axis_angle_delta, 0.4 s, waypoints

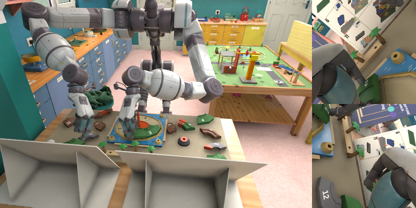R 790 -230 86, 30 -27 -91, 69 73 1, 35, tips 21 20 153, 21 97 155, 9 54 93. L 728 -7 62, 3 24 -97, -99 13 0, 26, tips 22 -26 153, 22 -89 155, 9 -55 80. Base. Camera 1430 183 648, -85 -10 -52, -12 99 0

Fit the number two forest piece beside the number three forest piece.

right position: 0.7 -2.2 -0.7; rotation: -0.67 -0.58 -0.46 2.6; gripper: 3.5; thumb: 0.0 0.1 0.0; index: -0.1 -0.1 0.0; middle: 0.0 0.0 -0.1
left position: 0.0 0.0 -0.4; rotation: -0.54 0.12 -0.83 0.2; gripper: 1.1; thumb: 0.0 -1.3 -0.2; index: 0.2 1.3 -0.2; middle: 0.0 0.0 0.0
base: 0.0 0.0 0.0
